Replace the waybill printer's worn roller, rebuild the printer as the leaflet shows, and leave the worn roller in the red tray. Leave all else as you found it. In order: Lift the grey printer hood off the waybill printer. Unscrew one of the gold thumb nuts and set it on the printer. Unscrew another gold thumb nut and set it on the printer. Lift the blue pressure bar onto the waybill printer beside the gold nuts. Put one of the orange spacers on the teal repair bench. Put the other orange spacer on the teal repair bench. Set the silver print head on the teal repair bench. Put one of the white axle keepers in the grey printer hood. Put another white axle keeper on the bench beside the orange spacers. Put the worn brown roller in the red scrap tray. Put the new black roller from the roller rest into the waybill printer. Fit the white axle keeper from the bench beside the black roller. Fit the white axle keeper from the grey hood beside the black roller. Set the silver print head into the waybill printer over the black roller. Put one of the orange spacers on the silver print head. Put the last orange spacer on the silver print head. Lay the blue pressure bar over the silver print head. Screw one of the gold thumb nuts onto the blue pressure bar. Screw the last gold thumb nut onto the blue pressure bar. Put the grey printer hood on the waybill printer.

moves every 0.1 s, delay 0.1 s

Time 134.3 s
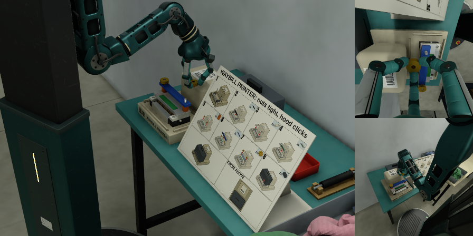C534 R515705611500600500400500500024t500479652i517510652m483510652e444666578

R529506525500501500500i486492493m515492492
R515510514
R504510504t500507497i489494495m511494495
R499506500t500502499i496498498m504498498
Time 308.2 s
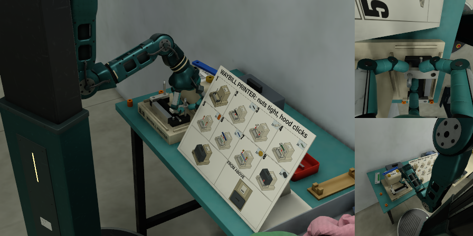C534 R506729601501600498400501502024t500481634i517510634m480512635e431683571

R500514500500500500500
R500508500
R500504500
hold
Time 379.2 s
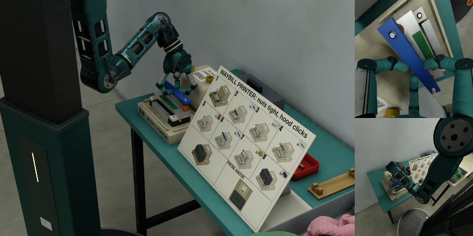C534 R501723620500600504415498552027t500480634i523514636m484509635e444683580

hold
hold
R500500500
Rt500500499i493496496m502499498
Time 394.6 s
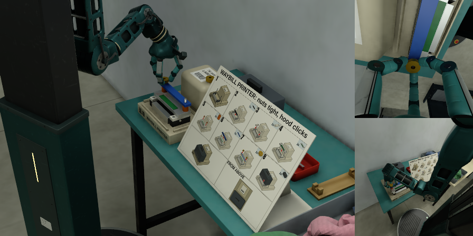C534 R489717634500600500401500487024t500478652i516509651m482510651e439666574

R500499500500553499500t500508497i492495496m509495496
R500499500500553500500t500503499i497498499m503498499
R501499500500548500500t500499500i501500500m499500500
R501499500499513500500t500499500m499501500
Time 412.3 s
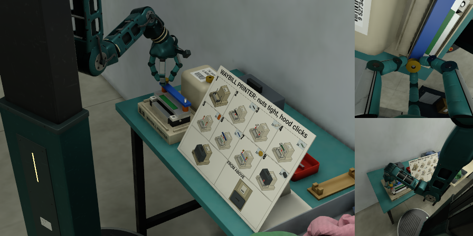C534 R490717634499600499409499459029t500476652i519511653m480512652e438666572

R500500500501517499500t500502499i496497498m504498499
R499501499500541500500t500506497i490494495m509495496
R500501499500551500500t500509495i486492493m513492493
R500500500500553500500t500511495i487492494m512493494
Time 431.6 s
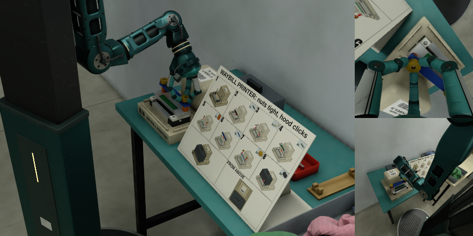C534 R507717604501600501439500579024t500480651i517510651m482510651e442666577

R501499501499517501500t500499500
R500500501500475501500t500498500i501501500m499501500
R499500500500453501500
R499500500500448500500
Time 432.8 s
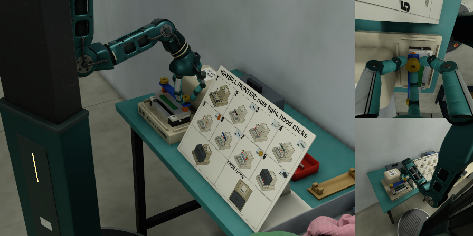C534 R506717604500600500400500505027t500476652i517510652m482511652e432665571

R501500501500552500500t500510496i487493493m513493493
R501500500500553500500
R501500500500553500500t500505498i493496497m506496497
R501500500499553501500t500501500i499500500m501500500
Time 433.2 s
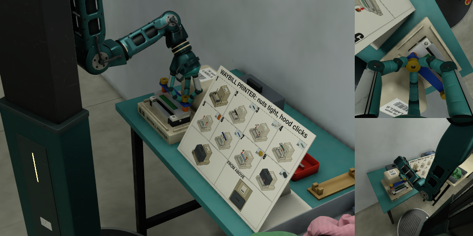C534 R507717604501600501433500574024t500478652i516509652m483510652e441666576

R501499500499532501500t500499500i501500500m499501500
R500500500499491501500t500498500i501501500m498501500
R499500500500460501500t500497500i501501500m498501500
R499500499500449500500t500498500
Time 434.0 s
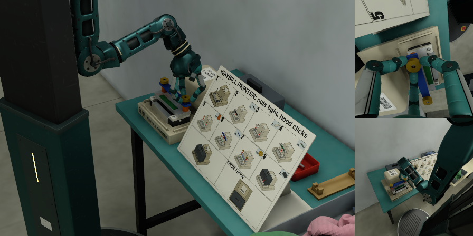C534 R507717604499600499402499522029t500476652i519511652m480511652e436666573

R501500500501464499500t500504500i500500501m504498500
R500500500501501499500t500503498i496498498m503498498
R499500500500533500500t500506497i491495495m508496495
R500500500500547500500t500508496i488493494m510494494
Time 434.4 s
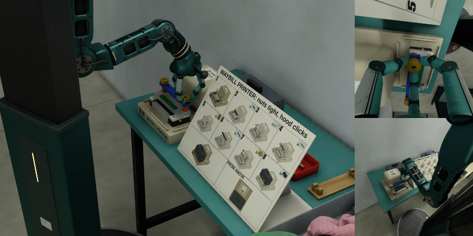C534 R507717604500600500400500498026t500478653i519511653m483510653e431665571

R501500500500552500500t500509496m510494495
R501499500500553500500t500510496i488493494m511494495
R501499500500552500500t500507497i490494496m509495496
R501499500500553500500t500502499i497498499m503498499
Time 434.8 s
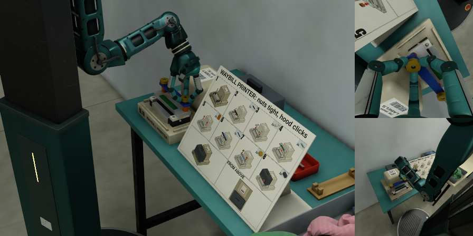C534 R507717604500600501427500568024t500479652i517510652m483510652e440666575

R501499500499545501500t500499500i501500500m499500500
R500499500499508501500t500498500i501501500m499501500
R500499500500469501500t500498500i501501499m498501499
R499500499500452501500t500498500i501500500
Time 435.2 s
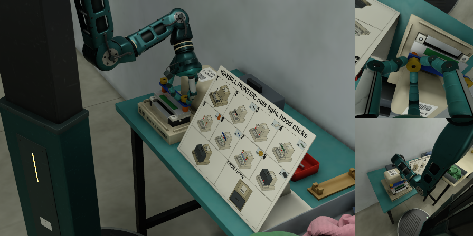C534 R507717604501600500461500592027t500477652i520511653m482510652e447665581

R499500499500448500500i501500500
R499500500500447500500
R500500500500448500500t500502500i498499500m501500501
R500500500501450499500t500504500i496498500m502499501
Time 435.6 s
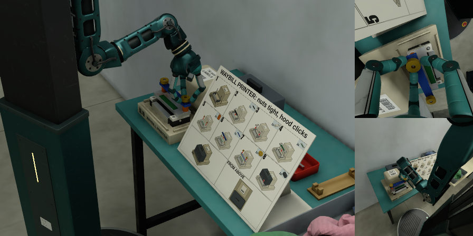C534 R507717604499600499404499529030t500475652i520512652m481511651e437666574

R500500500501453499500t500504500
R501499500501469499500t500504500m503498500
Rt500502499i496498498m504498498
Rt500506497i490494495m509495495
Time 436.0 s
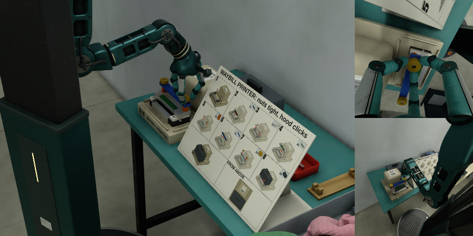C534 R507717604500600500403500474026t500479653i519511653m481511653e431665571

Rt500509495i485491491m514492492
R501500500500501500500t500506498i490494495m509495496
R500500500500516500500t500506497i489494494m510495495
R500500500500535500500t500507497i488493494m511494495
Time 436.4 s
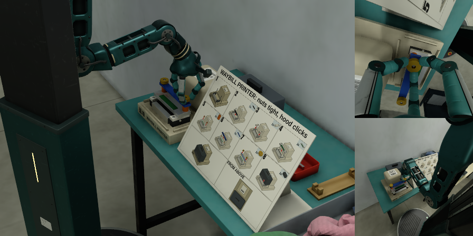C534 R507717604500600500403500478024t500479652i517510652m483510652e430665571

R500500500500546500500t500507497i489494495m510495496
R500500500500551500500t500506498i490495496m509495496
R500500500500552500500t500507497i489494495m510495495
R500500500500553500500t500508496i488493494m511494494
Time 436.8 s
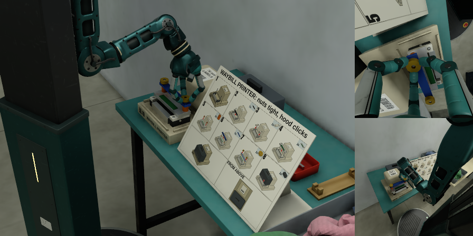C534 R507717604500600500411500546024t500479652i517510652m483510652e436666573

R500500500500553501500t500504499i494497498m505497498
R500500500500552501500t500499500i501500500m500500501
R500500500499525501500t500499500m499501500
R500500500499482501500t500498500i501501500m499501500
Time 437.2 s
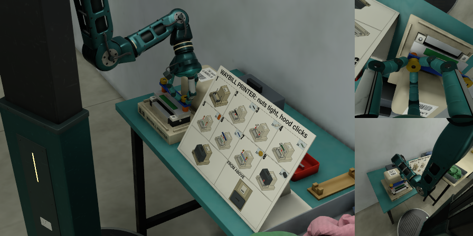C534 R507717604501600500466500594026t500478652i518511652m482510652e447665581

R500500500500455500500t500498500i501501500m498501500
R499499500500448500500m498501500
R499499499500448500500i500500499
R500500499501447500500i499500500m500500501
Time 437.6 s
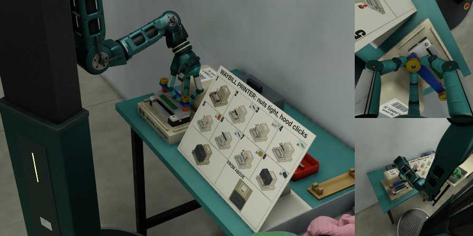C534 R507717604499600499417500555030t500476652i520511652m480511652e441666576

R501501500501449499500t500504500i496498500m504498500
R501500500501451499500
R500499500501470499500
R500499500500508499500t500502499i496498498m504498498
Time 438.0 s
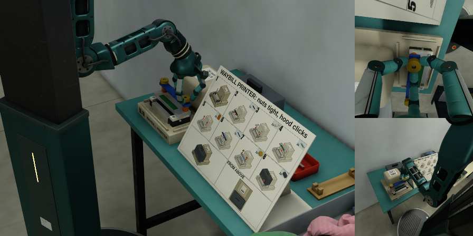C534 R507717604499600500401499485026t500478652i518511653m482511653e432665572

R499500500500538500500t500505497i491495495m510494495
R500500500500549500500t500507496i489494494m512493494
R500500500500552500500t500509496i488493494
R500499500500553500500t500509496i488493493m513493493
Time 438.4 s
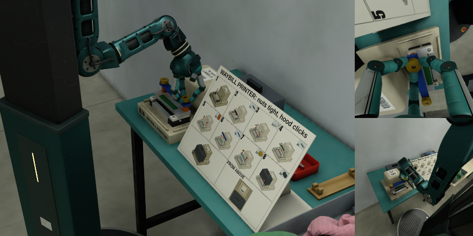C534 R507717604500600500404500529024t500478652i517510652m483510652e435666573

R500499500500553500500t500506498i492495496m509495496
R500499500500552500500t500501499i498499499m502499499
R500499500499539500500t500499500i501500500m499500500
R500499500499500501500t500498500i501501500m499501500
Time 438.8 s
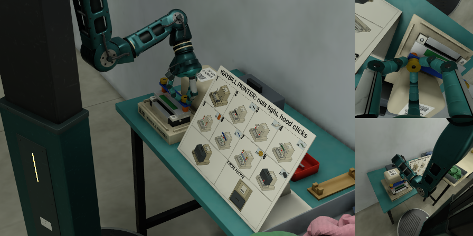C534 R507717604501600500461500592026t500478652i518510652m482510652e446666580

R500499500500463501500t500498500i502501500m498501500
R499500500500449500500
R499500499500447500500t500501500
R499500500500447500500t500501500
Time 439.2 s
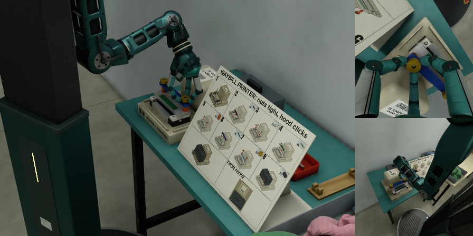C534 R507717604499600500421500562030t500476652i520512652m480511652e442666577

R500500500501448499500t500502501i497498500m503498500
R501500500501450499500t500500501i498499499m502499499
R501499500501458499500t500504499i493496497m508495497
R500499500501492499500t500509496i488493494m512493494
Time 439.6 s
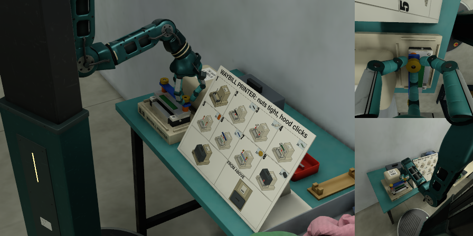C534 R507717604499600499400499491027t500477653i519511652m482511652e432665572

R500500500501528499500t500510495i486492493m513492493
R501500501500546500500t500506497i491495496m509495496
R501499501500551500500t500506498i490494496m509494496
R501499501500553500500t500507497i489494495m511494495
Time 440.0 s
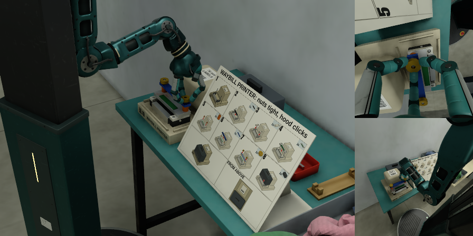C534 R507717604499600500405499531024t500478651i517510652m483510652e434665572

R501499500500553500500i490494495m510494495
R501499500499552500500t500503499i496498498m504498498
R501499500499549500500t500499500i501500500m499500500
R500499500499517501500
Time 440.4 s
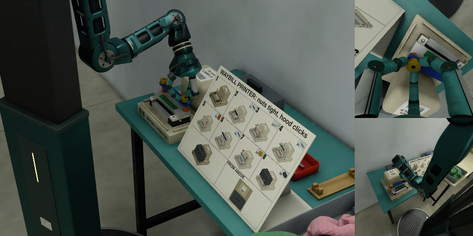C534 R507717604501600500455500589025t500478652i518510652m483510652e445666579

R500500500500475501500t500498500i501501500m499501500
R499500500500453501500
R499499499500448500500
R499500499500448500500t500501500
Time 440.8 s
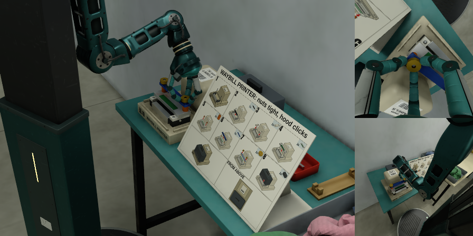C534 R507717604500600500427500568029t500476652i520511652m481511652e443666578

R500501500500447500500t500500501
R500500500500449499500t500503500i497498500m503498500
R500500500501451499500t500499500
R500500500501465499500t500501500i499499500m499500500
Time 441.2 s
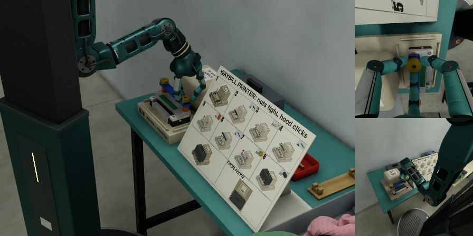C534 R507717604499600499400499497027t500477652i519511652m482511652e433665572

R501499499501485499500t500503499i496498498m504498498
Rt500508497i491495495m509495495
Rt500509496i489494494m511494494
Rt500506498i492495496m508495496
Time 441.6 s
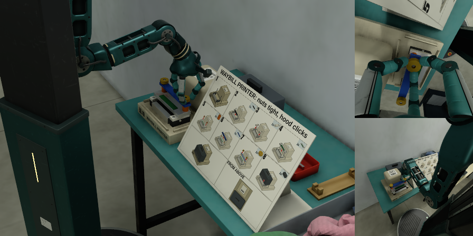C534 R507717604500600500403500474025t500479652i518511652m483510652e430665571

R500500501500512500500i491495496m509495496
R500500501500532500500t500507497i490494495m510494495
R500500500500545500500t500509496i488493494m512493494
R501500500500550500500
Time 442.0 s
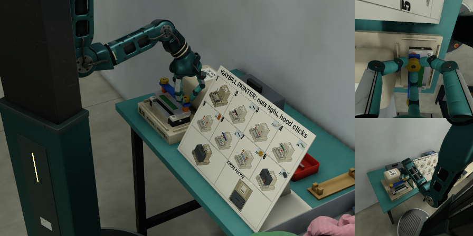C534 R507717604500600500400500505024t500479652i518510651m483510651e432665571

R501500500500552500500
R500500500500553500500
R500500500500552501500t500505498i494496497m507496497
R501500500500552501500t500501500i499500500m501500500
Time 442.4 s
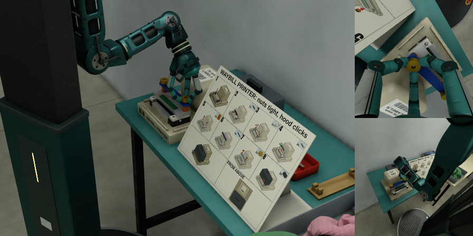C534 R507717604501600501433500574024t500479651i517510651m483510651e441666576

R501500500499532501500t500499500i501500500m499500500
R500500500499491501500t500498500i501501500m499501500
R499500500500460501500m499501500
R499500500500449500500
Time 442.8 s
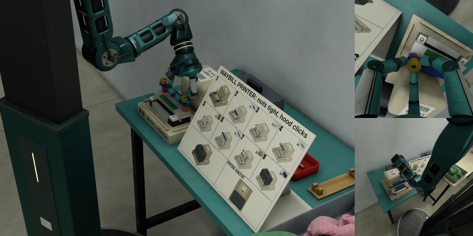C534 R507717604500600500456500590027t500478652i520511652m482510652e446666580

R500500500500447499500
R500500500501447500500
R500500500501448500500t500503501i497498501m499500501
R500500500501451499500i500500501
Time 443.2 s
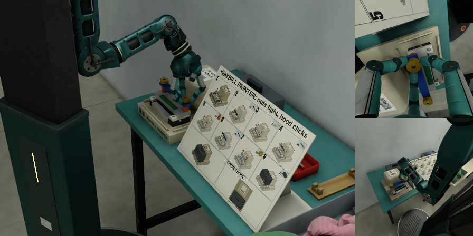C534 R507717604499600500405499532029t500477652i519511652m481511652e436666573

R500499500501465499500t500500499i499500500m501499500
R500499499500501499500t500503498i494497497m507496497
R500500500500533500500t500507496i489494494m512493494
R500501500500547500500t500508497
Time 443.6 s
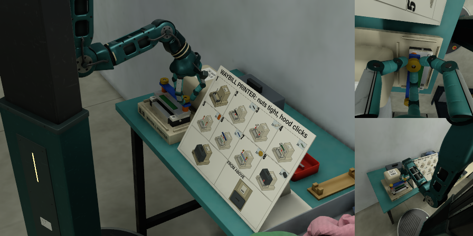C534 R507717604500600500400500498026t500478652i518510652m482510652e431665571

R501500500500551500500t500507497i492496496m509495496
R500500500500553500500t500507497i492495496m510494495
R500500500500553500500t500506498i493496497m508495497
R500500500499552500500t500502499i497498499m503498499
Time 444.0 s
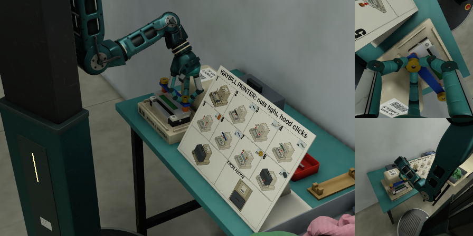C534 R507717604500600501428500569024t500479651i517510651m483510652e440666576

R500499500499545500500t500499500i501500500m499500500
R500500500500508501500t500498500m499501500
R500500500500469501500i501501500
R499500499500451500500
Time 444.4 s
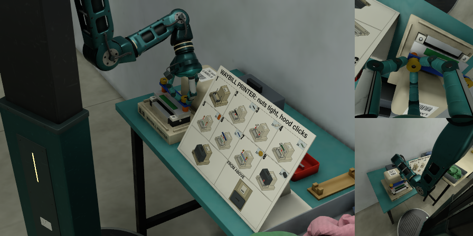C534 R507717604500600500454500589028t500477651i519511652m481511652e447665581

R499499499500447500500
R500499500500447500500t500501500
R501500500500448499500t500498501
R500500500501449499500i497498501
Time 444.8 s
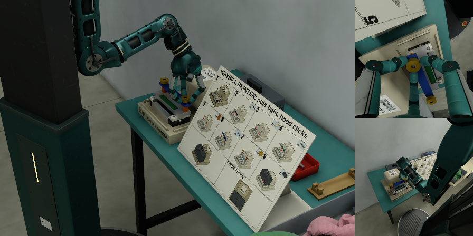C534 R507717604499600500408499539029t500476651i519511652m481511652e437666574

R500500500501454499500m500500501
R501499500501485499500i499499500m499500500
R501499500501523499500t500504499i496498497m505497498
R500500501500544500500t500508497i491495495m510494495
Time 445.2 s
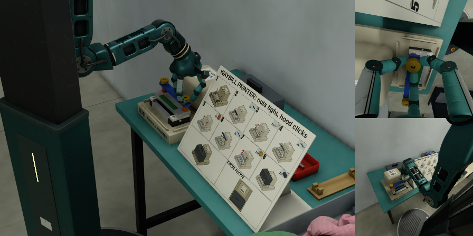C534 R507717604500600500400500492029t500475652i518511653m481511652e431665571

R501500501500551500500t500511496i488493493m513492493
R502500501500553499500m512493494
R502499501500553499500
R502499500500553500500t500504499i495497498m505497498
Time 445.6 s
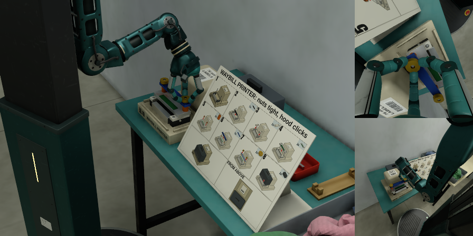C534 R506717604500600501422500562023t500478651i516509651m484509651e438666575

R502499500499553501500t500499500i500500501m499500500
R502499499499525501500i501501500m499501500
R501500499499483500500t500498500i501501500m499501500
R500500499500457500500
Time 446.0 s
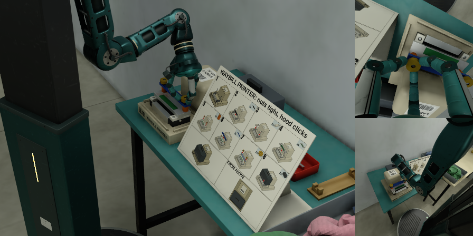C534 R507717604500600501459500591027t500477652i519511652m482510651e447665581

R499499499500448500500
R500499499500447500500
R500500499500448499500t500499501i501500501m498501501
R500501500500449499500t500503501
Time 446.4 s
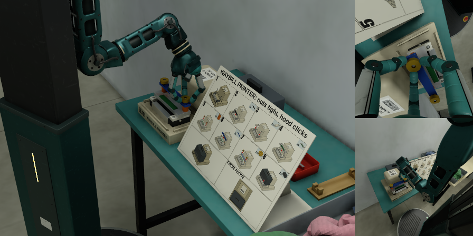C534 R507717604499600500407499537029t500475652i519511652m481511652e438666574

R500500500500451500500
R500500500501462499500t500505500
R501500499501481499500t500502499i496498499m503498499
Rt500506497i491495496m508495497
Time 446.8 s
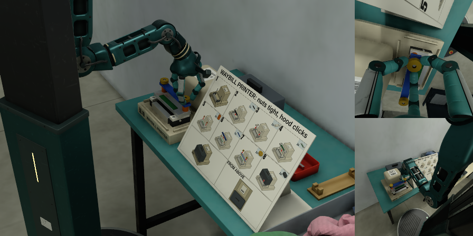C534 R507717604500600500403500476028t500479653i520511653m480512652e431665571

R500500500t500509496i486492494m513493495
Rm512493494
R500500500500509500500
R500500500500528500500i487493494
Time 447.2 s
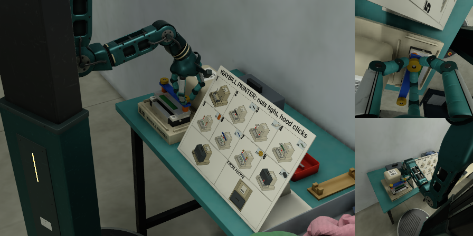C534 R507717604500600500403500476024t500480652i518510652m482510652e430665571

R499500500500542500500t500509496m512493494
R500500500500549500500i487492493
R500500500500552500500
R500500501500553500500m513492494
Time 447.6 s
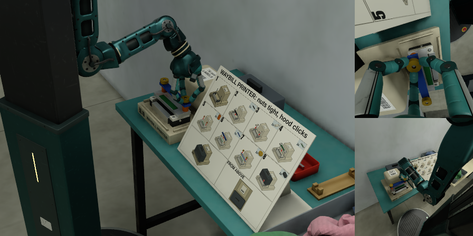C534 R507717604500600500408500538024t500480652i517510652m482510652e435665573

R500500501500553500500t500506497i491495496m508495496
R500500500500552501500t500502499i498499499m502499499
R500500500500539501500t500499500i501500500m499500500
R500500501500499501500t500499500i501501500m499501500
